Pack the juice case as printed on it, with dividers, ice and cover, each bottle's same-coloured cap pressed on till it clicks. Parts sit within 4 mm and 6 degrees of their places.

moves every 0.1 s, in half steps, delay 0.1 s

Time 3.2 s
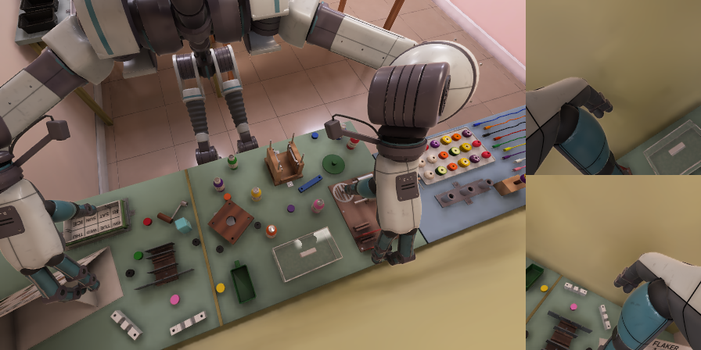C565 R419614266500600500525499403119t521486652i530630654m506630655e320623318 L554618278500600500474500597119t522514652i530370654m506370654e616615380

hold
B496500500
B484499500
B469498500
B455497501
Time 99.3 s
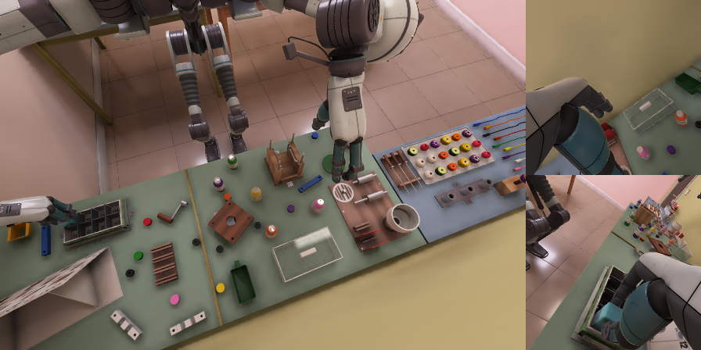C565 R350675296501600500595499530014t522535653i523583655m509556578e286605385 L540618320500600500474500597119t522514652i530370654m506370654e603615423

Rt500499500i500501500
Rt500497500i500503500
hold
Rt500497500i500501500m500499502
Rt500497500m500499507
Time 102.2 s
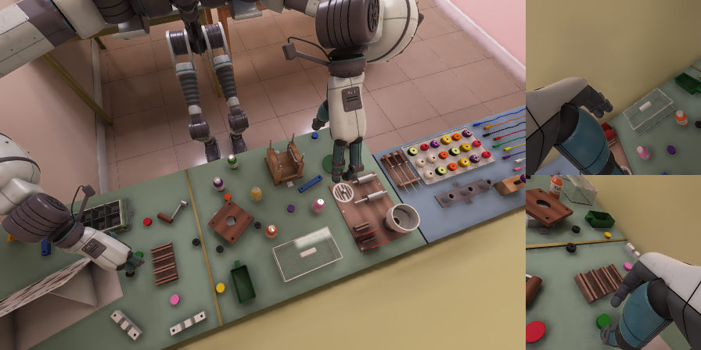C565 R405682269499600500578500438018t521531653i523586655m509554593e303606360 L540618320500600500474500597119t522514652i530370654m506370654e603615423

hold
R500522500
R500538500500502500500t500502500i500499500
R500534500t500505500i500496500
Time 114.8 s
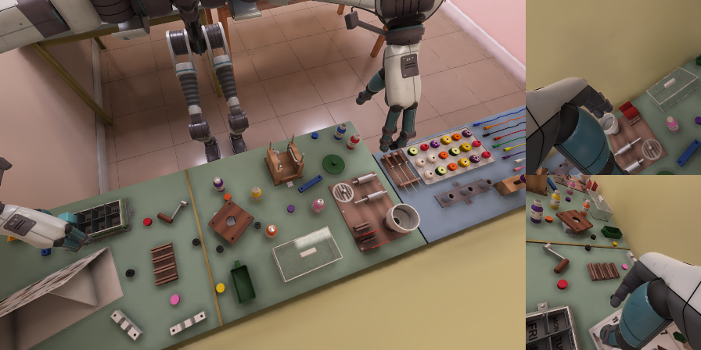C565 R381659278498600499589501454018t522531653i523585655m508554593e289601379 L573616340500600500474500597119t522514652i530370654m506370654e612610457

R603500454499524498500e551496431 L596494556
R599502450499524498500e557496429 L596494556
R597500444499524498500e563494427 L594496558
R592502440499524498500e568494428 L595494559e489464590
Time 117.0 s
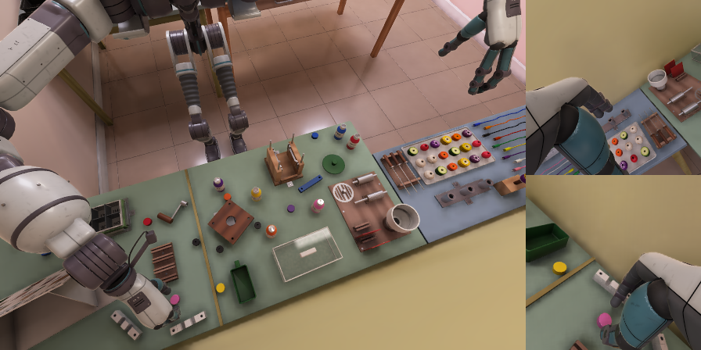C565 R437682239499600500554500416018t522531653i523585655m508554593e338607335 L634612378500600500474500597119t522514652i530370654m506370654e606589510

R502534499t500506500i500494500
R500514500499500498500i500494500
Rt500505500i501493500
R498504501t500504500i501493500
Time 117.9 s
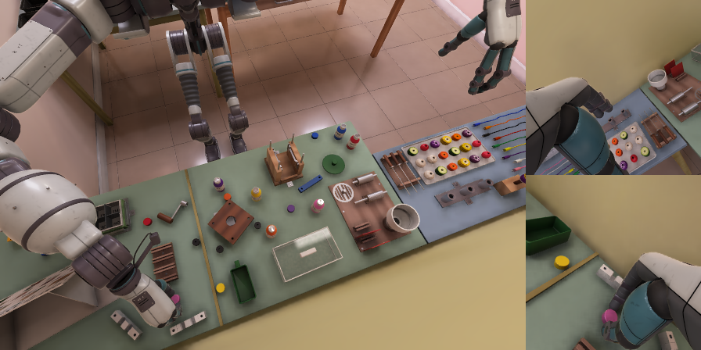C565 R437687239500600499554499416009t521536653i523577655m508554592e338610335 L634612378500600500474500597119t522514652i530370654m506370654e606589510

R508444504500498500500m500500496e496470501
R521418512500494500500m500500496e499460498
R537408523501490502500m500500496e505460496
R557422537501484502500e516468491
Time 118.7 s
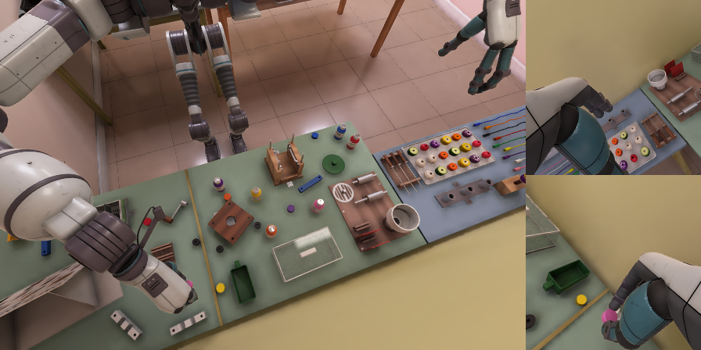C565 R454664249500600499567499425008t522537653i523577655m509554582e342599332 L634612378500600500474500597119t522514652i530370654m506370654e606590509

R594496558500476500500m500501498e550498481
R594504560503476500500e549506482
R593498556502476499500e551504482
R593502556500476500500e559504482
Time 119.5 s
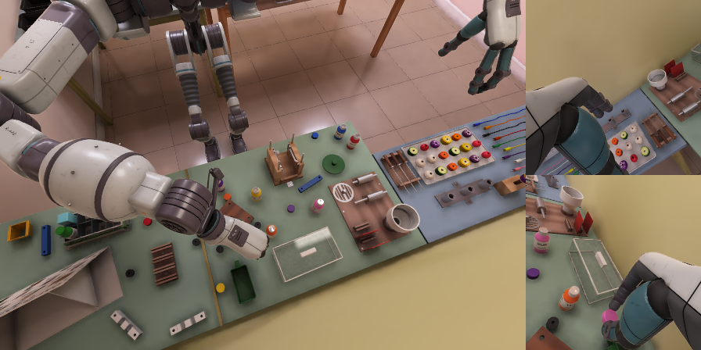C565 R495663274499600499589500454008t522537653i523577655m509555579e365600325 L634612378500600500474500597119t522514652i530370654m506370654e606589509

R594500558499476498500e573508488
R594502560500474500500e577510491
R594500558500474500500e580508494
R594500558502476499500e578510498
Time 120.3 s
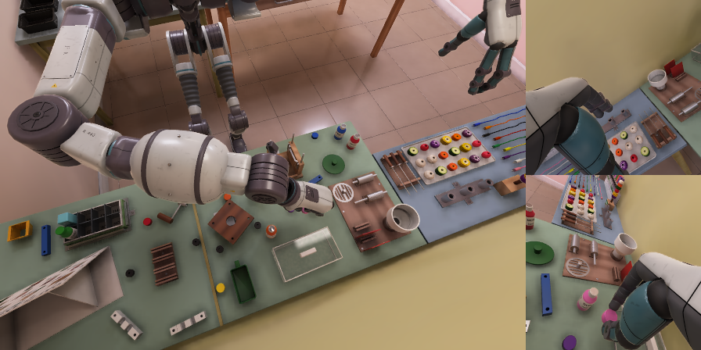C565 R535663298500600500599500489008t522537653i523577655m509555579e399603322 L634612378500600500474500597119t522514652i530370654m506370654e606589509

R548526529499488498500e542520506
R522518513
hold
R497500500502500499500
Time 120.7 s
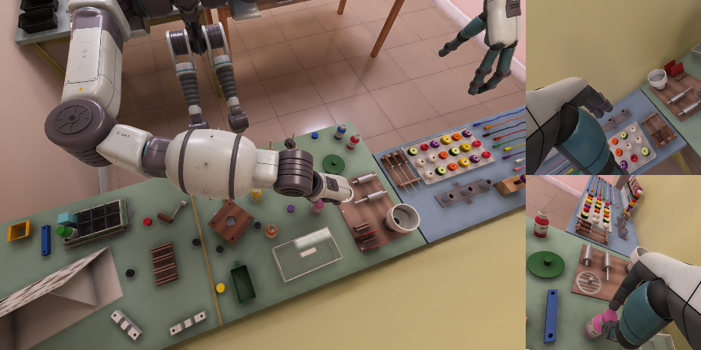C565 R547668305500600499600500498008t522537653i523577655m509555579e410607324 L634612378500600500474500597119t522514652i530370654m506370654e606589509

hold
hold
R503502498t501509498i501491497m500501499
R502506496t502512497i502488496
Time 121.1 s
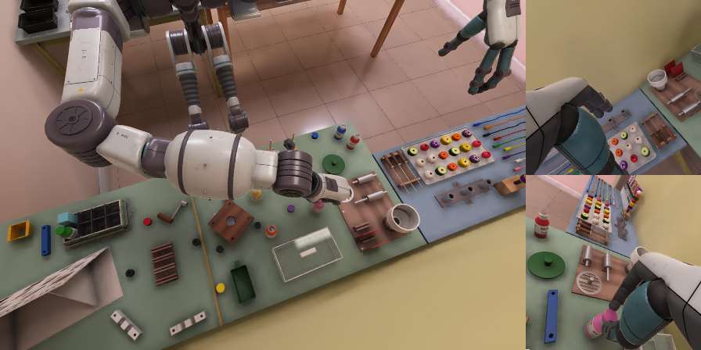C565 R546668305500600500600500498008t522537653i523577655m509555579e410607324 L634612378500600500474500597119t522514652i530370654m506370654e606589509

R502510499
R500512500t502513497i502488497
R500514500t500509498i501491498
R500520500t499502500i500498500m500500501
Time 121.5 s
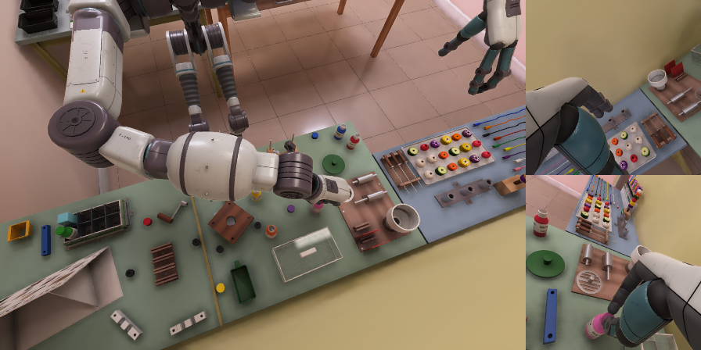C565 R547669305500600500600500498000t523544652i525570653m509556578e410609324 L634612378500600500474500597119t522514652i530370654m506370654e606589510

R500532500t499499500i500501500m500499503
R499542498m500499504
R499544498t500500501i500498500m500499505
hold
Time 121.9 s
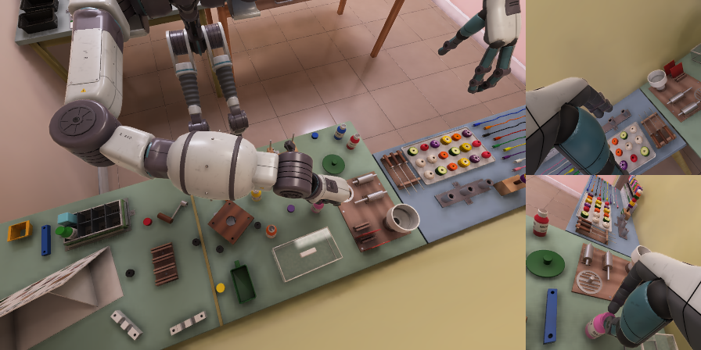C565 R547670305500600500600500498000t522545651i524572654m509555581e411609324 L633612378500600500474500597119t522514652i530370654m506370654e606589509

hold
hold
R500516497e494500499
R499492498t500499500m500500501e493488498
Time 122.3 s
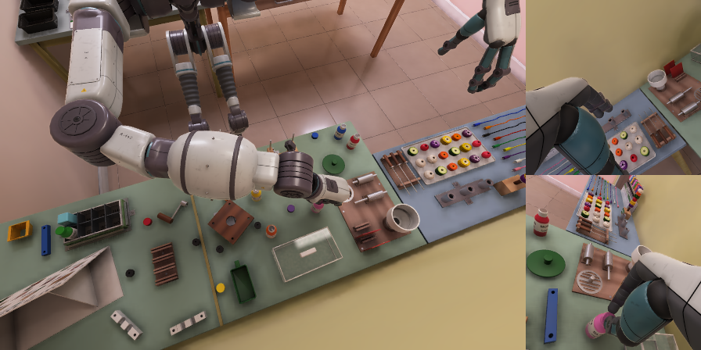C565 R547670305500600500600500498000t522545651i524571654m509555584e411609324 L633612378500600500474500597119t522514652i530370654m506370654e606589510

R500488497t500497501i500501500m500500503
R499488498t500492501i499509501m500501504
Rt499489501i498513501m500502505
Rt500490501i499511501m500500503
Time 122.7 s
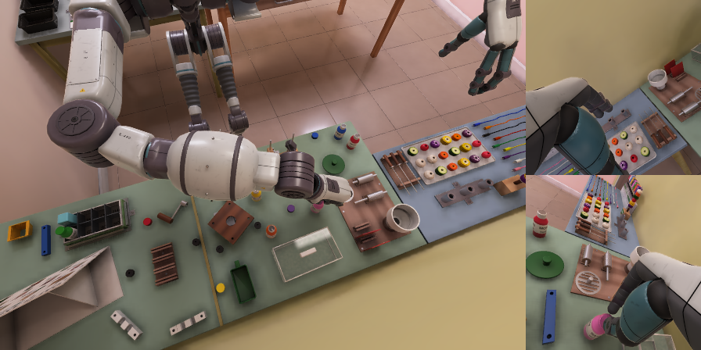C565 R547668305500600500600500498001t522542653i524572654m509555587e410607324 L634612378500600500474500597119t522514652i530370654m506370654e606589509

Ri499506500m500500503
hold
R500496500m500500502
R500490500m500499502
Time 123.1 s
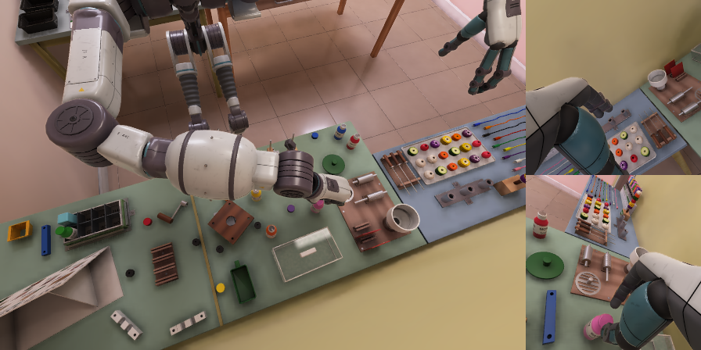C565 R547668305500600500600500498016t522533653i523583655m509555591e410607324 L634612378500600500474500597119t522514652i530370654m506370654e606589510

hold
hold
hold
hold
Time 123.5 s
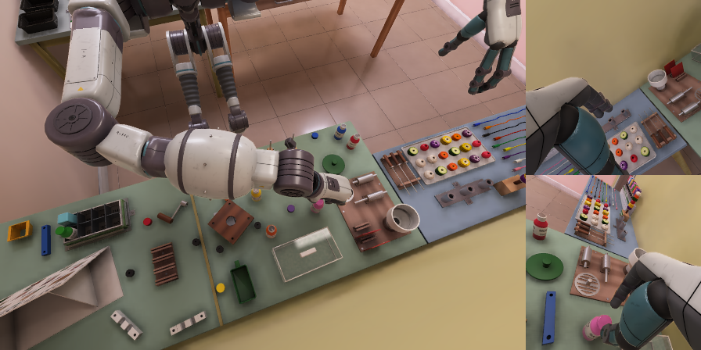C565 R547666305500600500600500498016t522532654i523583655m509554593e410607324 L634612378500600500474500597119t522514652i530370654m506370654e606589510

hold
R498496501500510497500t500499500i500502500
R498492501499520496500
R497490500501528494500
R496492501502532493500
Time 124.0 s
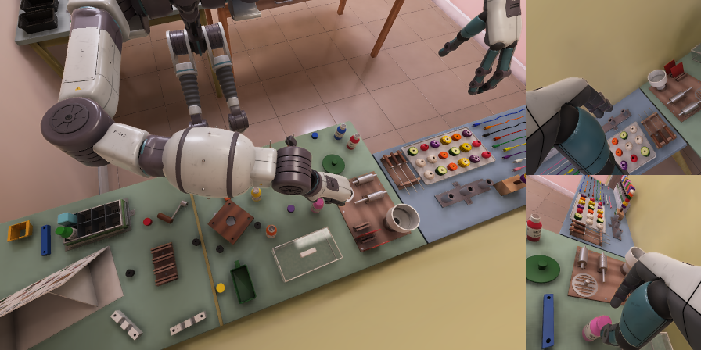C565 R547666305502600500600498491017t521532654i523585655m509554593e408606323 L634612378500600500474500597119t522514652i530370654m506370654e606589509

R494496499504536492500e473478497
R494498499504536492500
R494500499504536492500
R494500499504536492500
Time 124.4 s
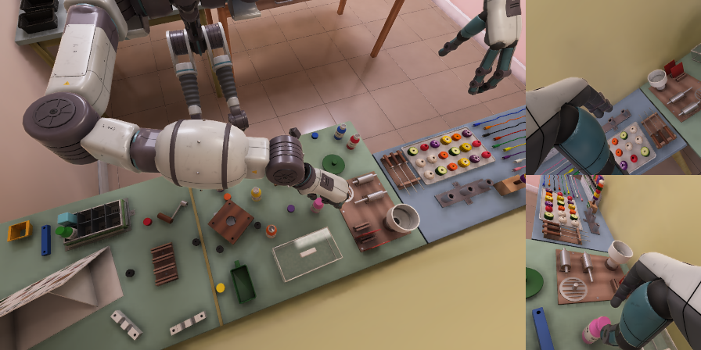C565 R546664305507600501594494466018t521531654i523585655m509554593e404602323 L634612378500600500474500597119t522514652i530370654m506370654e606589510

R494500499504536492500e492498499
R496500501505536494500
R497500500507536492500
R496502501507536492500
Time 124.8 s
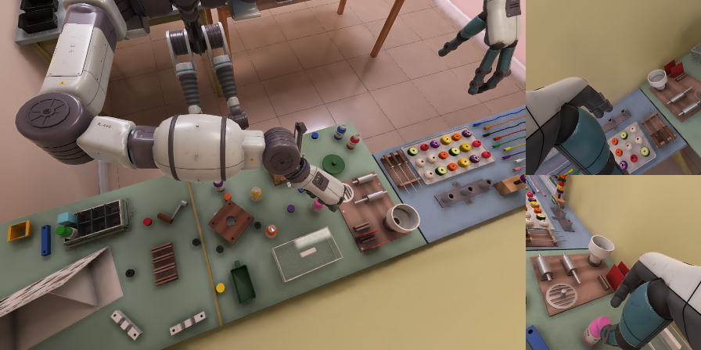C565 R545664304514599502581490442018t521531654i523585655m509554593e401602323 L634612378500600500474500597119t522514652i530370654m506370654e606589510

R494502499507536492500e500510500
R496500501508536494500
R496500501508536494500
R497502502508536494500
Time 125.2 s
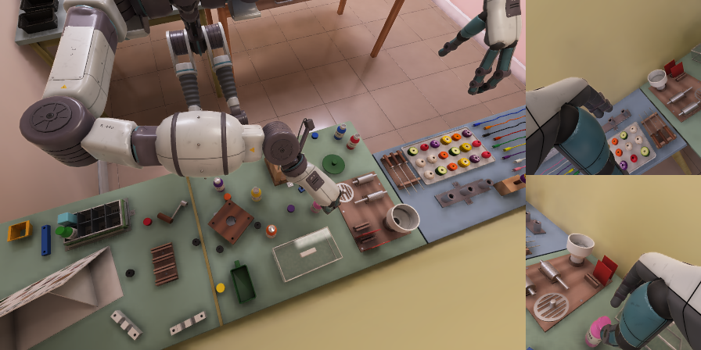C565 R544664304520598503562490422018t521531654i523585655m509554593e401604323 L634612378500600500474500597119t522514652i530370654m506370654e606589509

R497504500510534493500
R496504498510534493500e511510502
R494504499511534495500
R496502501511534495500
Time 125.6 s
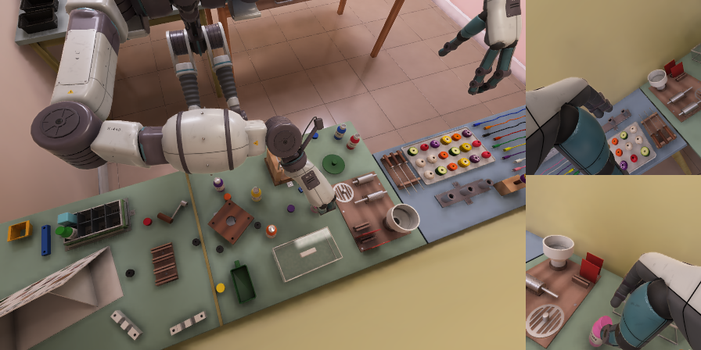C565 R544665304527596504539493408018t521531654i523585655m509554593e403608323 L634612378500600500474500597119t522514652i530370654m506370654e606589509

R496506501509530496500
R498510501508522497500
R503516500504512499500
R507522502e511506502
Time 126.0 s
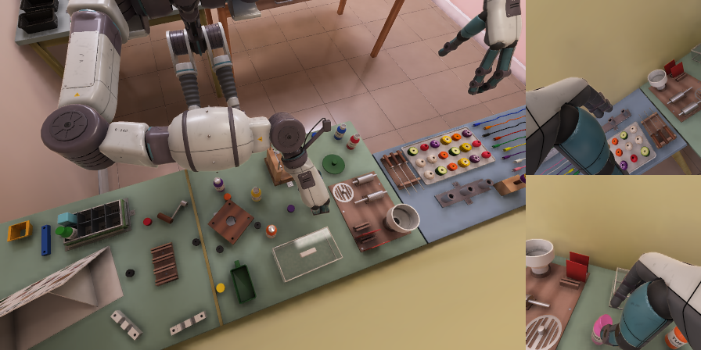C565 R543666305532595505518499402018t521531654i523585655m509554593e405611323 L634612378500600500474500597119t522514652i530370654m506370654e606589510

R510526503e511506502
R508524501
R504516499
hold
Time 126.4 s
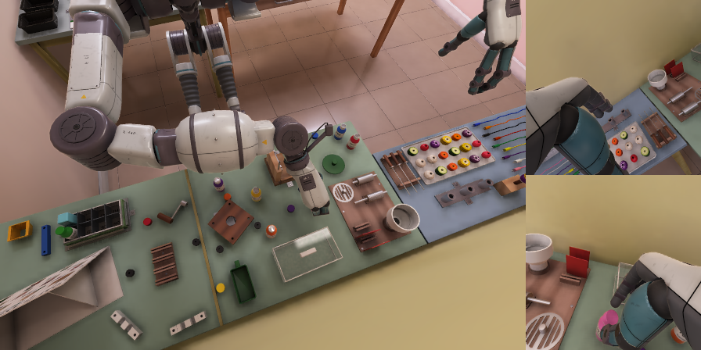C565 R545671305531595505517500401018t521531654i523585655m509554593e408613324 L634612378500600500474500597119t522514652i530370654m506370654e606589509

hold
Rt500503500i500498500
Rt500506500i500495500
Rt500506500
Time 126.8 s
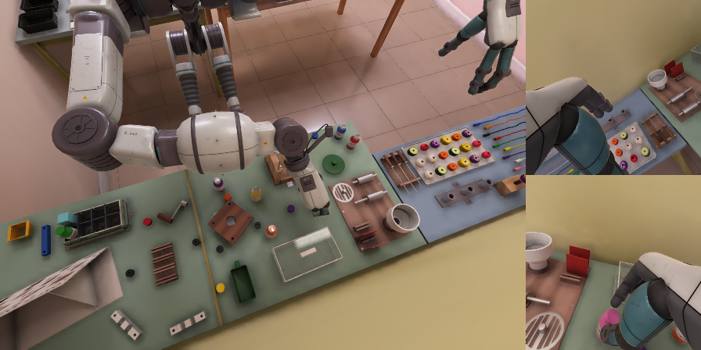C565 R545671305531595505517499401016t521532654i523584655m509554593e408614324 L634612378500600500474500597119t522514652i530370654m506370654e606589509

Rt500506500i501495500
Rt500505500i501495500
Rt500501500i500499500
Rt500503499i500496499m500500499
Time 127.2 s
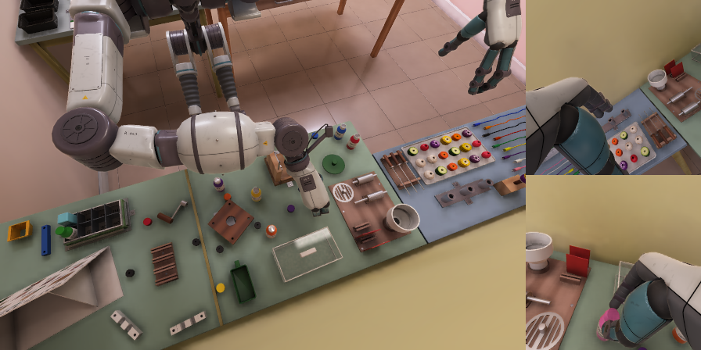C565 R545671305531595505517499401009t522538654i524580655m509554593e408614324 L634612378500600500474500597119t522514652i530370654m506370654e606589509

Rt501507498i501493498m500499496
hold
Rt500508498i501492498m500500496
Rm500500496
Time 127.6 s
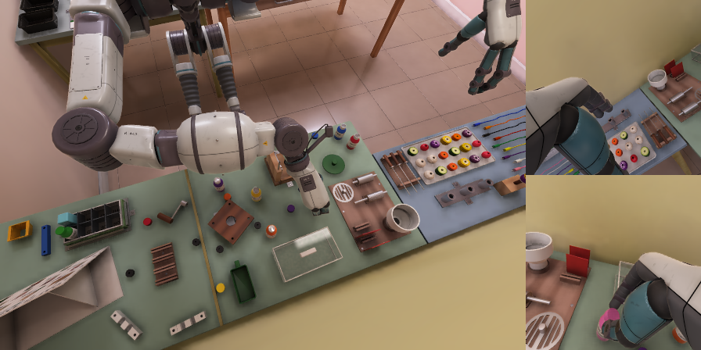C565 R545671305531595505517499401007t522538653i524579655m509554589e408614324 L634612378500600500474500597119t522514652i530370654m506370654e606589509

Rm500500496
Rt501508498m500500496
hold
Rm500500496
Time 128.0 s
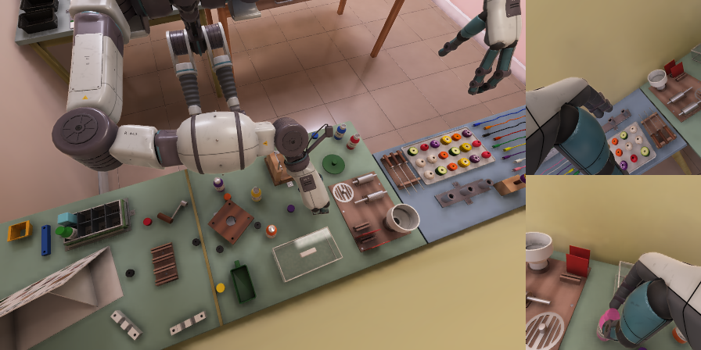C565 R545671305531595505517499401007t521539653i523579655m509554585e408614324 L634612378500600500474500597119t522514652i530370654m506370654e606589509

R500490500500500503500
R500482500499500506500m500500496
R504482502496500515500
R508490501496500525500
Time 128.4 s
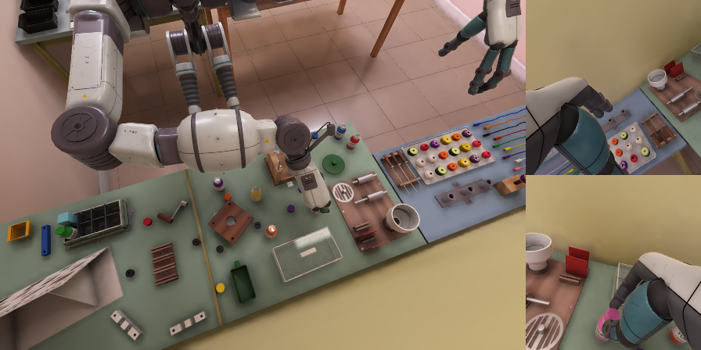C565 R545669305529596504517500401007t521539653i523579655m509554580e408612324 L634612378500600500474500597119t522514652i530370654m506370654e606589509

R514496502495500531500m500502499e567456510
R514498502494500532500
R511496502494500529500
R507496500497500522500
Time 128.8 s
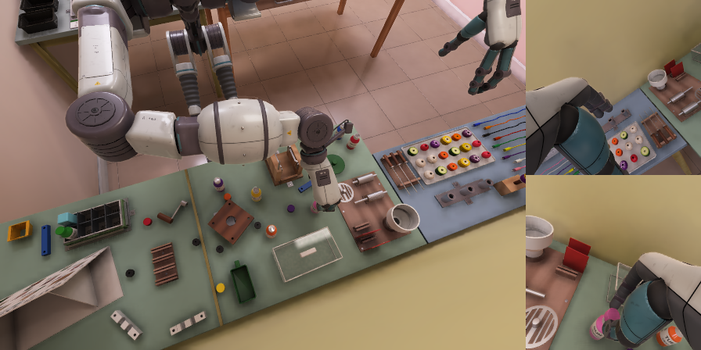C565 R546668305507600501517500401008t521539653i523579655m509556579e421605326 L634612378500600500474500597119t522514652i530370654m506370654e606589509

R503498500
R500500500498500504500
hold
hold
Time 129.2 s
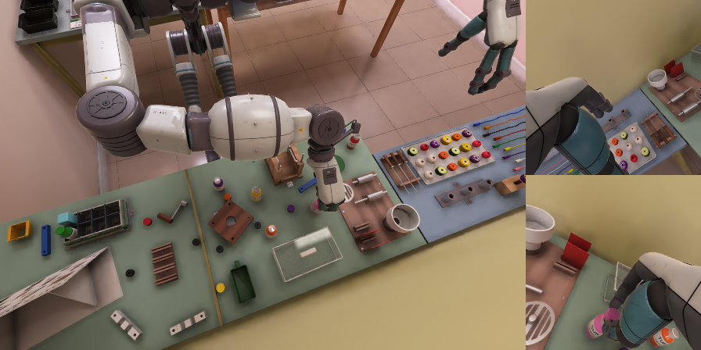C565 R546668305500600499517500401008t521539653i523579655m509556579e427602328 L634612378500600500474500597119t522514652i530370654m506370654e606589509

R498504501t502509498i501491498
R498506501t502512497i502488497
R497512500502500499500t502513497
R499516498i502488497
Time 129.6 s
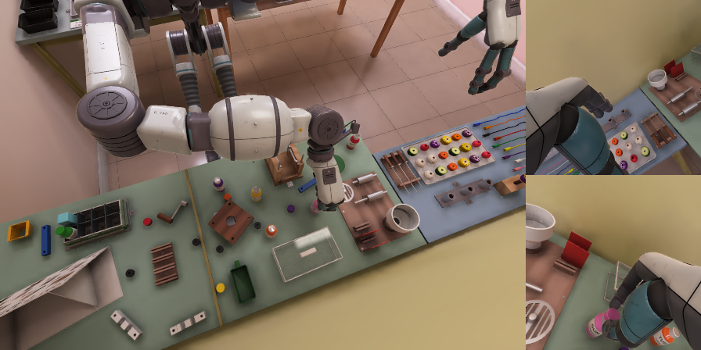C565 R546669305500600499517499401008t522539653i523579655m509556579e427602328 L634612378500600500474500597119t522514652i530370654m506370654e606589509

R500518500
R501520502
R498526501e501508502
R498530501
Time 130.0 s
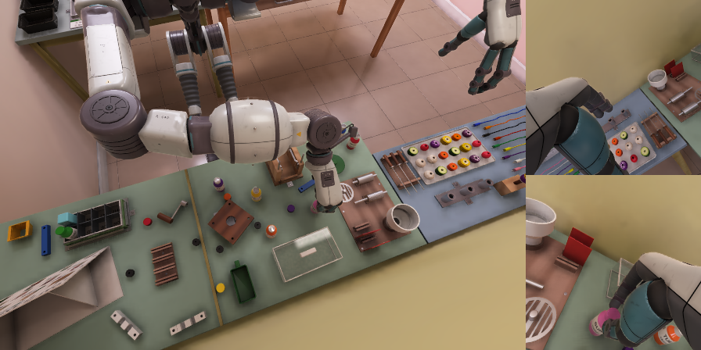C565 R546673305500600500517500401007t522540653i524579655m509556579e427605328 L634612378500600500474500597119t522514652i530370654m506370654e606589509

R500526500
R500518500500500500500
hold
hold
